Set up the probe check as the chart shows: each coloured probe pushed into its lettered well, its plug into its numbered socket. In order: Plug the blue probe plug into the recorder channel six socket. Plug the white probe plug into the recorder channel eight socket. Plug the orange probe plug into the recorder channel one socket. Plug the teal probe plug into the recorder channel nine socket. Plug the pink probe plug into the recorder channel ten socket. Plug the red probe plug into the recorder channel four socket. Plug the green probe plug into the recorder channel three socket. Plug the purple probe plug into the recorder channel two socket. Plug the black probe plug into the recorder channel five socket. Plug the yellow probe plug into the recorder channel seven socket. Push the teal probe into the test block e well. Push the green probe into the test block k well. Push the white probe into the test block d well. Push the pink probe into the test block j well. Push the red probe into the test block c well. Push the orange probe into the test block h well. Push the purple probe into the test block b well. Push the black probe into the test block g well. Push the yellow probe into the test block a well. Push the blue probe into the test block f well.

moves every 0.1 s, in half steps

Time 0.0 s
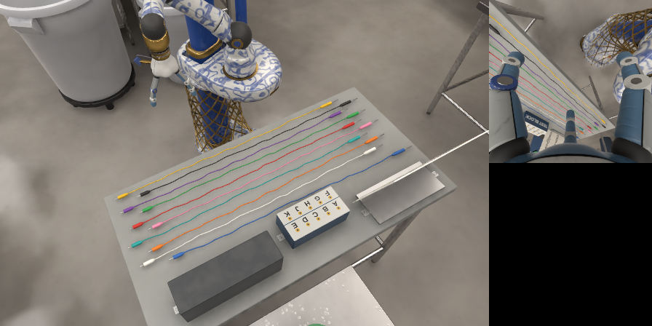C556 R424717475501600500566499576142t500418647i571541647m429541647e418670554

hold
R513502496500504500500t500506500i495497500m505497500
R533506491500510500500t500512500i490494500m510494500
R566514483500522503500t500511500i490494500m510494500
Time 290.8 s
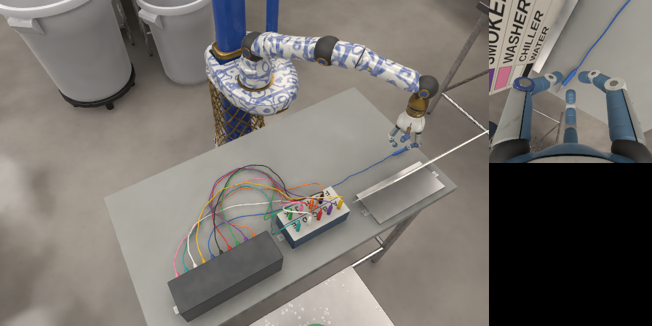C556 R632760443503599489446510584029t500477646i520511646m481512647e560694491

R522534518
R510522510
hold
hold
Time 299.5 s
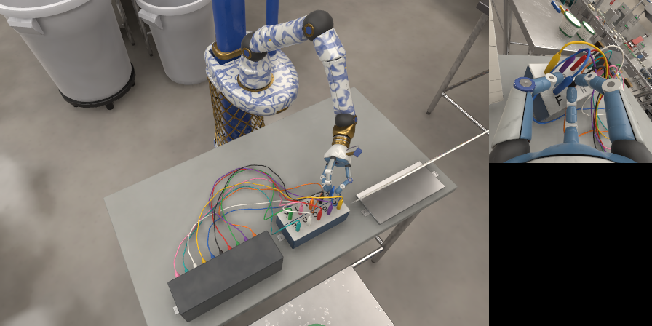C556 R558751393472528408404490527020t500479646i514509644m487510644e549673496

Rt500499501m495501502
R500496503i503501501m497501501
R505480520
R507462540t500498500i503501500m497501500
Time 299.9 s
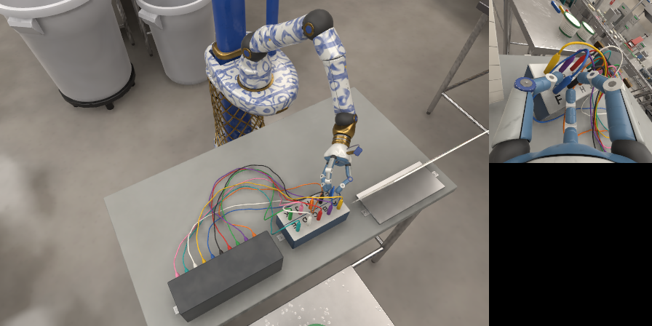C556 R558751393471528408404490527026t500478647i518511646m482511646e549672497

R503446560t500492500i508504500m492504500
R492440573t500487500i512507500m488507500
R470438588500500500500t500486500i513507500m487507500
R452438599
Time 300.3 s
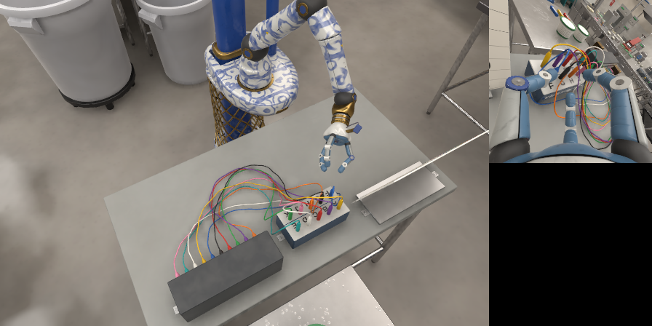C556 R557738409473528408404491526050t500466647i528516646m472516646e542659509

R444438601
R444444596
R456456576
R470470553
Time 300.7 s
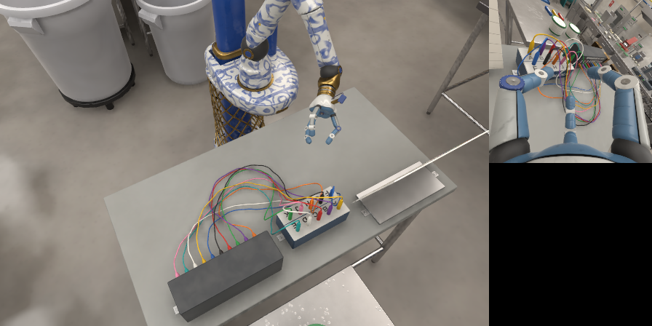C556 R547727429473528408404491525060t500462647i533519646m467519646e527647522

R485484525
hold
hold
R500500500
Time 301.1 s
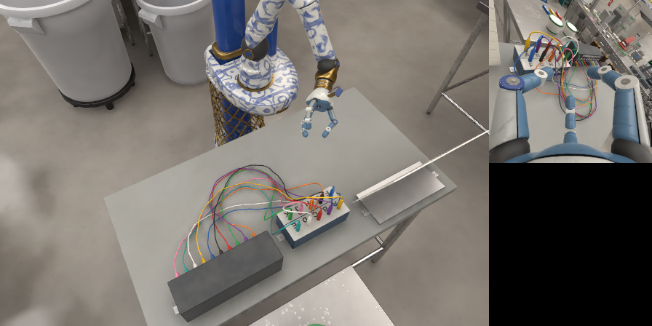C556 R545725432472528408404491526060t500462647i533519646m467519646e524645525

hold
hold
hold
hold
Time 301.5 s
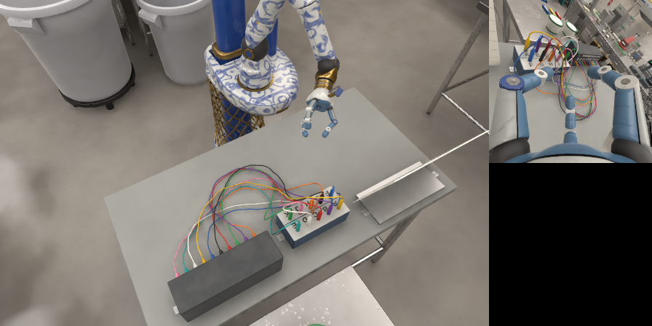C556 R545725432472528408404491526060t500462647i533519646m467519646e524645525

hold
hold
hold
hold
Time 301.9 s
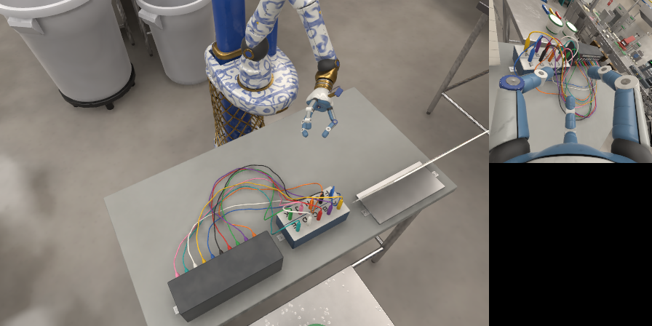C556 R545725432472528408404491526060t500462647i533519646m467519646e524645525

done
